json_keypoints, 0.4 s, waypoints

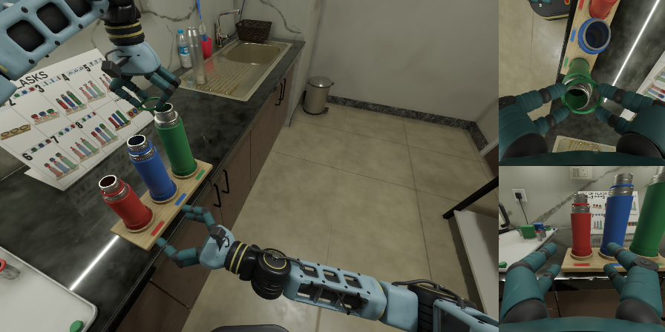R 340 152 937, 43 90 0, 90 -43 0, 69, tips 19 -42 131, 19 43 132, -19 42 131, -19 -43 132. L 565 210 1112, -2 -1 -100, 12 99 -1, 35, tips 19 26 111, 19 -26 111, -19 -26 111, -19 26 111. Base. Camera 133 -2 1366, 68 -2 -74, -3 -100 0
{"right": {"points": [288.4, 44.2, 936.7, 300.3, 171.7, 937.0, 380.4, 133.1, 937.1], "thumb": [18.6, -42.4, 131.2], "index": [18.6, 42.7, 131.6], "middle": [-18.6, 42.1, 131.4], "ring": [-18.6, -42.7, 131.6]}, "left": {"points": [567.4, 211.0, 1232.4, 568.4, 237.8, 1112.2, 561.7, 182.9, 1112.7], "thumb": [18.6, 25.9, 111.1], "index": [18.6, -25.5, 111.0], "middle": [-18.6, -25.6, 111.3], "ring": [-18.6, 25.7, 111.3]}, "base": [0.0, 0.0, 0.000]}

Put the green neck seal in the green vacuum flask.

{"right": {"points": [287.9, 44.5, 936.9, 299.7, 171.9, 937.2, 379.8, 133.5, 937.3], "thumb": [18.6, -43.1, 131.2], "index": [18.6, 42.9, 131.6], "middle": [-18.6, 43.0, 131.6], "ring": [-18.6, -42.9, 131.6]}, "left": {"points": [582.8, 196.3, 1224.4, 584.9, 216.6, 1104.4, 580.6, 176.4, 1104.4], "thumb": [18.6, 24.1, 110.4], "index": [18.6, -22.1, 110.4], "middle": [-18.6, -22.1, 110.4], "ring": [-18.6, 23.1, 110.3]}, "base": [0.0, 0.2, 0.000]}
